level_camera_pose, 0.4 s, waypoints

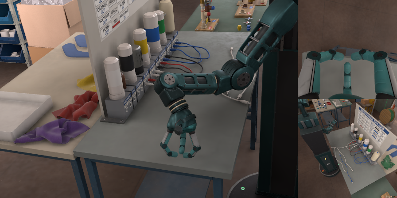R 12 788 964, -13 95 -28, -76 9 64, 22, tips 0 -19 136, 17 10 137, -17 10 137. Base. Camera 850, -6 50 86, 99 12 0
R503697491487595472424509564022t500500500i500500500m500500500 B500500500

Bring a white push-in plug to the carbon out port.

R525697480527586457446551567022
